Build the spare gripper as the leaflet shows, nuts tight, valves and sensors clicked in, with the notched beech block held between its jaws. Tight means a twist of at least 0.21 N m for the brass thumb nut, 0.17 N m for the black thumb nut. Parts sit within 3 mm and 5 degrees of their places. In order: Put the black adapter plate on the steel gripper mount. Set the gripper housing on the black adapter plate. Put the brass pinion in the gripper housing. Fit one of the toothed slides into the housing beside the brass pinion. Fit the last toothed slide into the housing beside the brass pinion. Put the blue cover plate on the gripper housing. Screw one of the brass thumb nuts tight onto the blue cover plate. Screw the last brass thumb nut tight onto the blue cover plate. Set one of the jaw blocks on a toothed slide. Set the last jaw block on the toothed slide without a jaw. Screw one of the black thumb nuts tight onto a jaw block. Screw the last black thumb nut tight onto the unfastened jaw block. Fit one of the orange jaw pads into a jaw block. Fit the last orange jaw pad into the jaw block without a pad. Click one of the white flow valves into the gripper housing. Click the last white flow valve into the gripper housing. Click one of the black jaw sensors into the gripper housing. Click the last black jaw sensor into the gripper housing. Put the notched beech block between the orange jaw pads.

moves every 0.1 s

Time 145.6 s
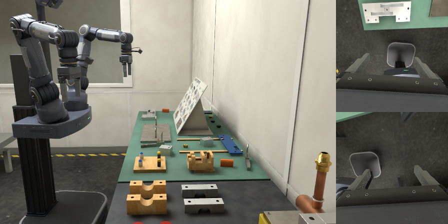C514 R400550513500600500491500400110e337476557 L432544677500600500491500400110e362475710

R499499501 L499499501
R499496501 L499497501
R499490500e500491500 L499490501e500491500
R498481500e500482500 L498481500e500482500
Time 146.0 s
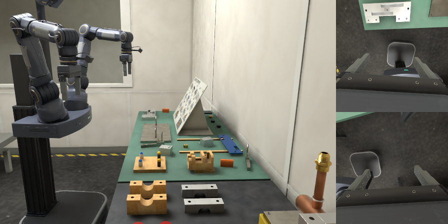C514 R400547513500600500491500400110e337475557 L432541677500600500491500400110e362474710

R498474500e500476500 L498474500e499476500
R499474501e500477500 L499474501e500477500
R500475501e500477500 L500476501e500477500
R499482501e501478499 L499483501e501478500
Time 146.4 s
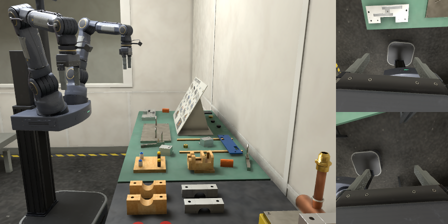C514 R400537513500600500491500400110e337465557 L432531677500600500491500400110e362465711

Re500486500 L499491500e500486500
hold
R499499501
hold
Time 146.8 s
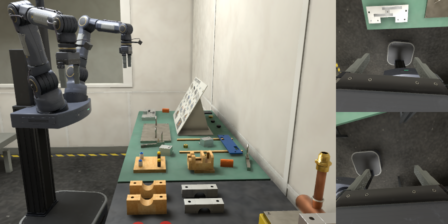C514 R400536513500600500491500400110e337462557 L432530677500600500491500400110e362461710

L498498501
hold
B504497501
B511493503
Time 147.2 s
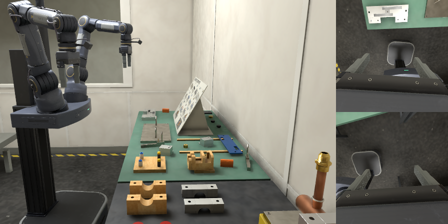C514 R400536513500600500491500400110e337462557 L432530677500600500491500400110e363461710

B521487505
B530481507
B538476509
B545471511
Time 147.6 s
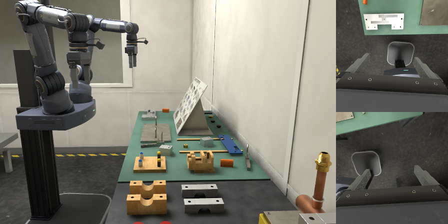C514 R416536505500600500493500400110e349462549 L444529669500600500493500400110e372461703

B551468512
B555465513
B558464514
B561462515
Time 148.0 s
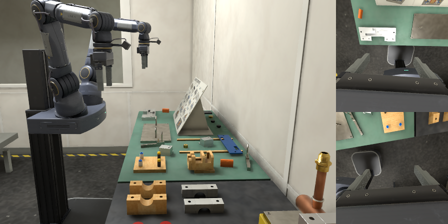C514 R442536492500600500497500400110e373462534 L464529657500600500497500400110e390461689

B562462515
B558463514
B555465514
B551468513
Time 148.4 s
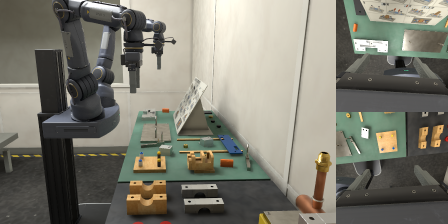C514 R471536480500600500501500400110e401462519 L487530646500600500501500400110e411461674

B545472511
B539475509
B531480507
B522486505
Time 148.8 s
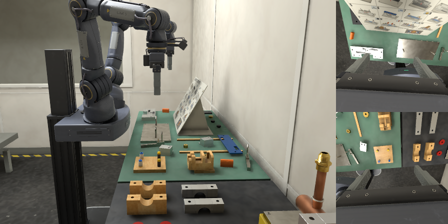C514 R489536472500600500504500400110e419462509 L501530639500600500504500400110e425461665

B513492503
hold
hold
hold
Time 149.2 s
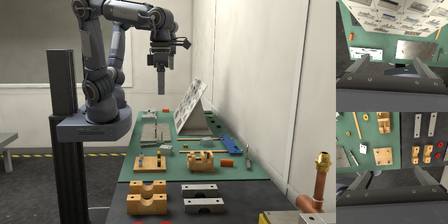C514 R491536472500600500504500400110e423462508 L502529638500600500504500400110e428461663

hold
hold
hold
hold
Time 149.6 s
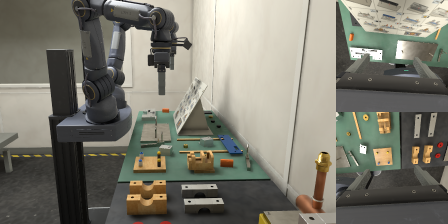C514 R492536472500600500504500400110e423462507 L502530638500600500504500400110e429461663

L505501511500500500472
L513502523
L523504537500499500500
L529505545
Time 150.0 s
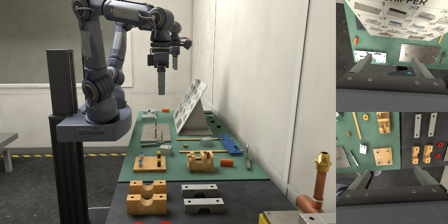C514 R491536472500600500504500400110e423462507 L508530646499600500504500400099e432462663

L533506553500499499500
L534506555500499499500
L534506556
L534506556500499500500
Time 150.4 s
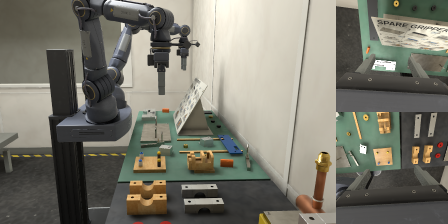C514 R491536472500600500504500400110e423462507 L524533671499600499506500400082e444466664

L535506556501498499500
L535507556
L535511556500499499500
L532519551500499499500
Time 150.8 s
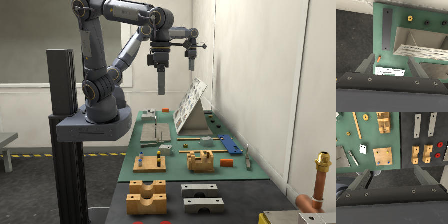C514 R491536472500600500504500400110e423462507 L538537694500600499508499400082e462476669

L523538538
L513553520
L505562508
L501564502
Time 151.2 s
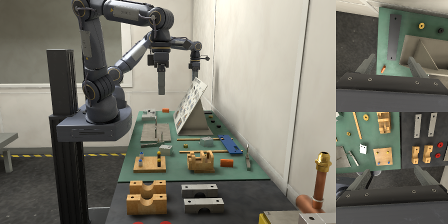C514 R491536472500600500504500400110e423462508 L543559702500600500508500400082e471488674

L499564499
L499563499
L499553499
L498545499
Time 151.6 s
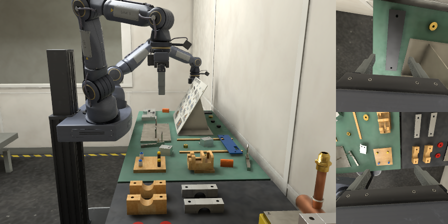C514 R491536472500600500504500400110e423462508 L544584702500600500508500400082e475494676

L499531500
R499500500 L499521500
L499510499
hold
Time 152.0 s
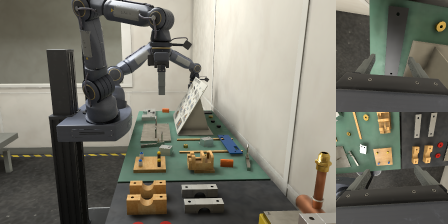C514 R492536472500600500504500400110e423462507 L543592702500600500508500400082e478498677

hold
L499499500
hold
hold
hold
L498499500
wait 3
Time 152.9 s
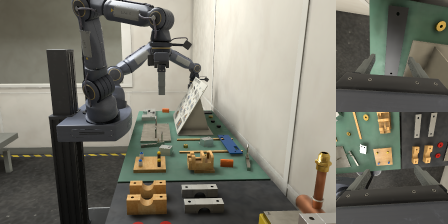C514 R492536472500600500504500400110e423462507 L543592702500600500508500400082e478498677

L499508500
L499517500
L498527500
L499530500500501500500
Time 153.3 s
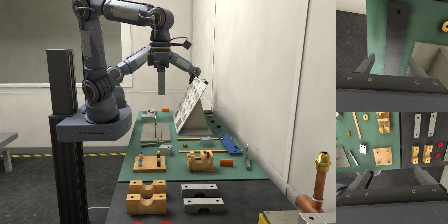C514 R492536472500600500504500400110e423462507 L543600702500600500508500400082e479501678

L498531500
L499527500
L499521500
L499514500
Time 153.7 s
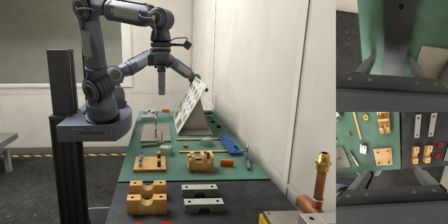C514 R492536472500600500504500400110e423462507 L543610702500600500507500400082e482507679

L499507500
L499502500
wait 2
L499499500500500500460
L499499500500500500460
L499499500500500500460
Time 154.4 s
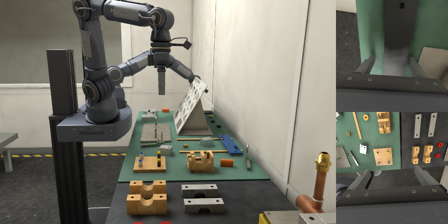C514 R492536472500600500504500400110e423462507 L543611702500600500507500400082e483508679

hold
L499499500500500500460
L499499500500500500460
L499500500500500500490
L499500500500500500490
L499500500500500500490
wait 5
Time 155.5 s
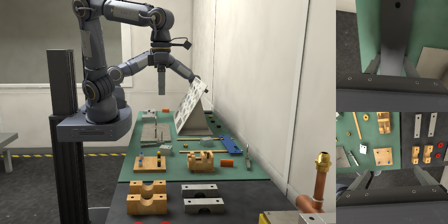C514 R492536472500600500504500400110e423462507 L543611702500600500507500400056e483508679

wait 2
L499487500
L499472500
L500452500
L499439500
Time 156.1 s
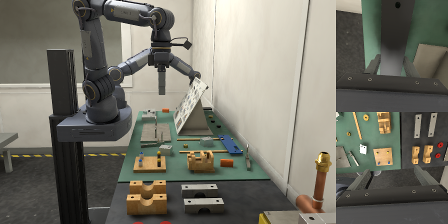C514 R492536472500600500504500400110e423462508 L543602702500600500507500400056e480503678

L499433500
L495432500500498500500
L478444499500491500500
L458460498500482500500
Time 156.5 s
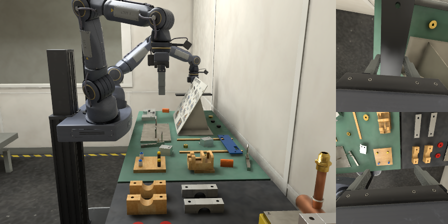C514 R492536472500600500504500400110e423462507 L540577702500600500512500401056e472489675

L441481498500476500500
L435498497500473500500
L431508497500471501500
L432509494500470501500
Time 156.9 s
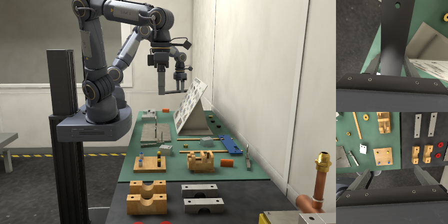C514 R491536472500600500504500400110e423462507 L515574701500600500548500412056e454474673

L438508481500469500500
L447507466500467500500
L464506449499467500500
L478505439499469501500
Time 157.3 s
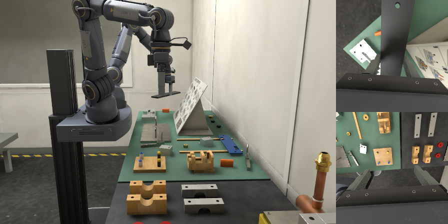C514 R491536472500600500504500400110e423462507 L494578689500600501582500442056e440466668

L488504432499471501500
L491503432500472500500
L491502432500471500500
L491502432499472500500
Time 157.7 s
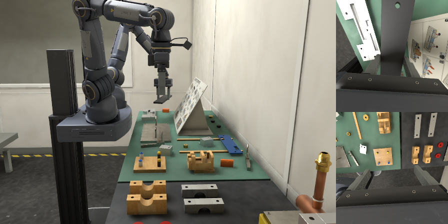C514 R492536472500600500504500400110e423462507 L489580661500600501598500481056e438462661

L492503433499479500500
L492504431499485500500
L492503432500492500500
L491503432
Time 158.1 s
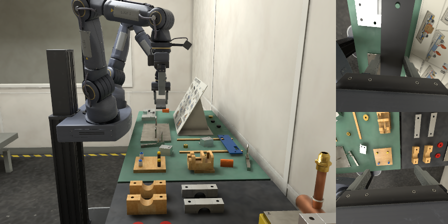C514 R492536472500600500504500400110e423462507 L487582637499600500600501503056e442461650

L491503431
L492503433
L493503434
L493504436
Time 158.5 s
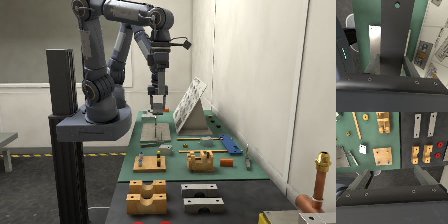C514 R492536472500600500504500400110e423462507 L483584606500600501600500504056e446462633

L494510447
L495516461
L497519478
L499517492
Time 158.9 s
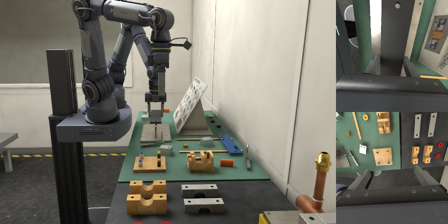C514 R492536472500600500504500400110e423462507 L481590589500600501600500504056e450466618

L500510499
hold
hold
hold
hold
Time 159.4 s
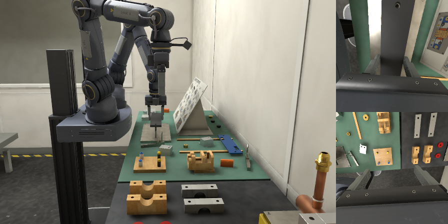C514 R492536472500600500504500400110e423462507 L481593588500600501600500504056e452467617

hold
L499499502
hold
hold
L500498501
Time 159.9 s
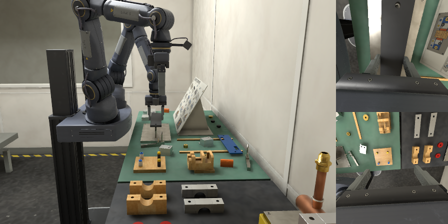C514 R492536472500600500504500400110e423462507 L481593589500600501600500504056e452467617

hold
hold
L498500502
L498501503
L498503503
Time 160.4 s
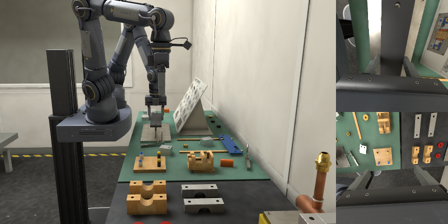C514 R492536472500600500504500400110e423462507 L481593589500600501600500504056e452467617

L499504502
L499504501
L499498501
hold
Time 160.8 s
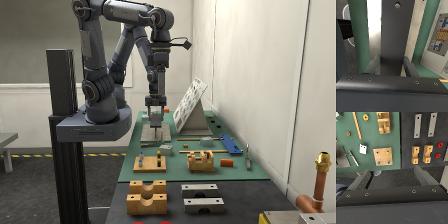C514 R491536472500600500504500400110e423462507 L481594589500600500600500504056e453468616

hold
hold
hold
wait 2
L498499500
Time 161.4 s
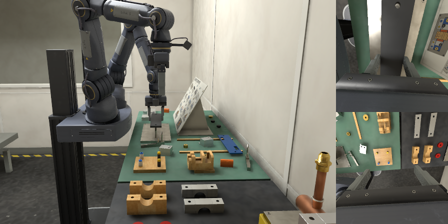C514 R492536472500600500504500400110e423462507 L481594589500600501600500504056e453468616

L498500500
hold
L500500501
L500500501
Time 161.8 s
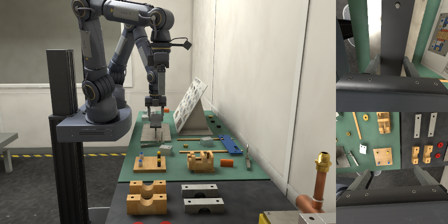C514 R492536472500600500504500400110e423462507 L481595589500600501600500504056e453468616

L500500501
L500500502
L500500502
L499500502
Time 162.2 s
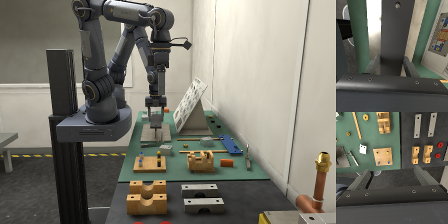C514 R491536472500600500504500400110e423462507 L481595589499600500600500504056e454468616

L498500502
hold
hold
hold
L499499501
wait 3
L499500502
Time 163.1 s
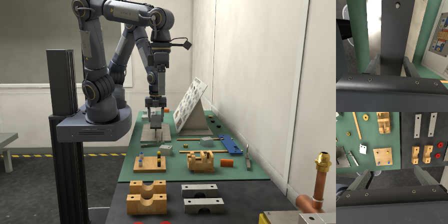C514 R492536472500600500504500400110e423462507 L481596589500600500600500504056e454469615

L499502502
L499504502
L498505502500500500500
L498505502
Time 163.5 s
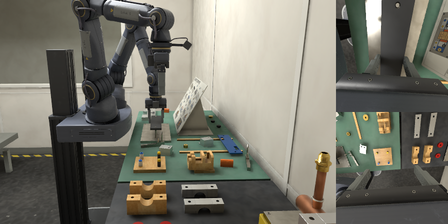C514 R492536472500600500504500400110e423462507 L481597589500600500600500504056e455469614

L499504502
L499504502
L499504502
L498505502
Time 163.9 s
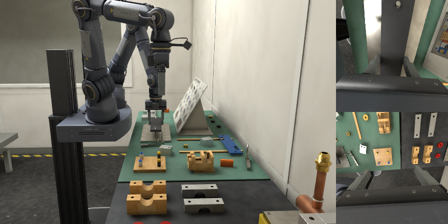C514 R492536472500600500504500400110e423462507 L481599589500600500600500504056e456471613

L498505502
L499504502
L499504502
L499504502
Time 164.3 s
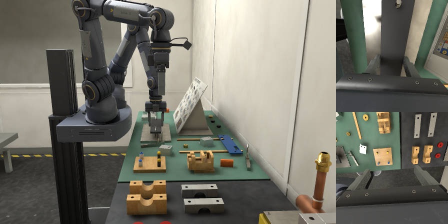C514 R492536472500600500504500400110e423462507 L481602589500600500600500504056e458472612

L499505502
L499505502
L498504502
L498504502
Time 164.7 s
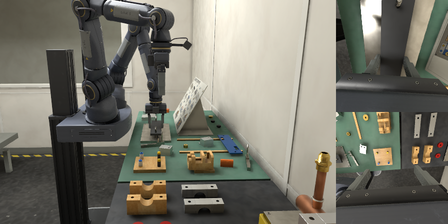C514 R492536472500600500504500400110e423462507 L481604589500600500600500504056e459474610

L499504502
L499505502
L499504502
L499504502
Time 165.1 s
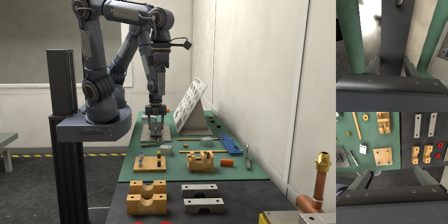C514 R492536472500600500504500400110e423462507 L481607589500600500600500504056e461475609

L499504502
L499498501
L499496502
hold
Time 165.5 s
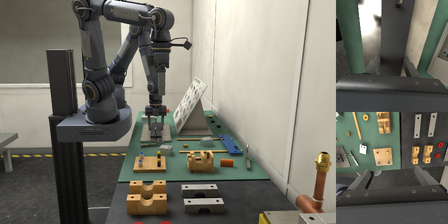C514 R492536472500600500504500400110e423462507 L481607589500600500600500504056e461475608

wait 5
L498499503
L498500503
hold
L498501502
hold
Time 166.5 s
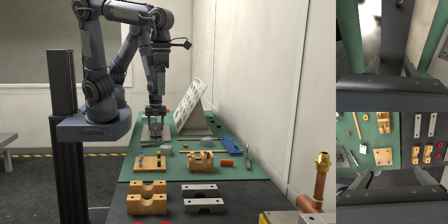C514 R492536472500600500504500400110e423462507 L481608589500600500600500504056e461475608

L499499502
L500499502
hold
L500500503
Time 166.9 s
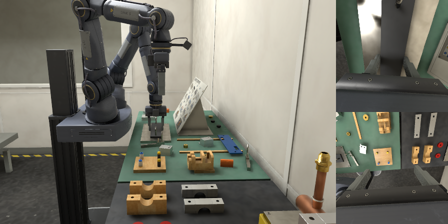C514 R492536472500600500504500400110e423462507 L481608589500600500600500504056e461476608

L499500503
L498500503
L498500503
hold
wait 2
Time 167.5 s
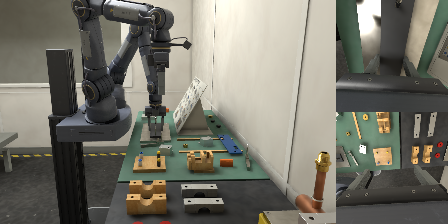C514 R492536472500600500504500400110e423462507 L481608589500600499600500504056e461476608

L498501503
L498503503
L498504503
L499498501500500500500
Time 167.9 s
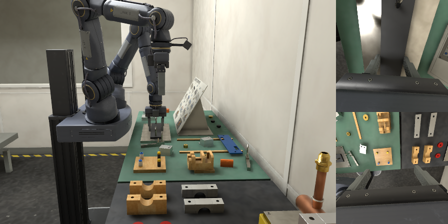C514 R491536472500600500504500400110e423462507 L481608589500600500600500504056e461476607

L499498502
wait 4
L499498501
hold
hold
hold
L499498501500500500514
L499500501500500500512
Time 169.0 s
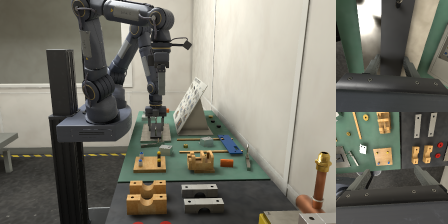C514 R492536472500600500504500400110e423462507 L481608589500600500600500504056e461476607

hold
hold
hold
hold
L498489505
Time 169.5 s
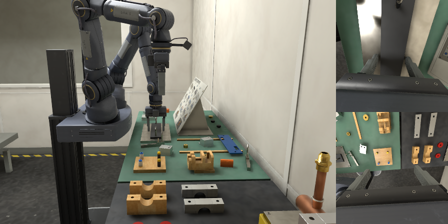C514 R492536472500600500504500400110e423462507 L481608589500600500600500504068e461476607

L497480513
L495481532500500500500
L492488551
L491491563
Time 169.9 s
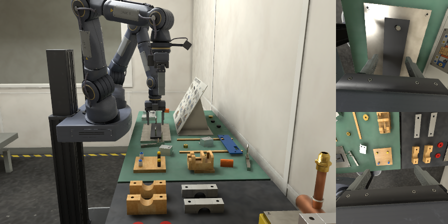C514 R491536472500600500504500400110e423462507 L480602601500600500600500504068e458470618

L491491566
L491491566
L491491567
L491491568e482493553
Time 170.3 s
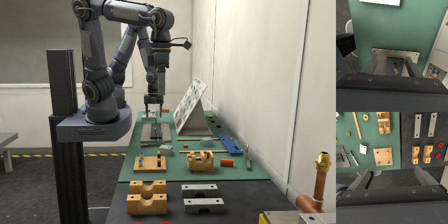C514 R492536472500600500504500400110e423462507 L477599624500600500600500504068e454465638

L490491567e477494552
L490491567e473496547
L491491568501500500512e471498541
L492491566e472499534
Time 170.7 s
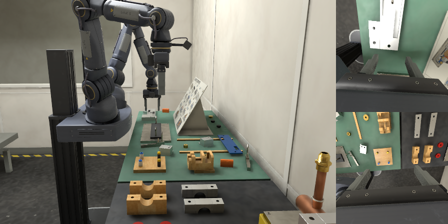C514 R491536472500600500504500400110e423462507 L472595655500600499600500504068e443464659

L492491564
L493492555
L494493547
L496495533
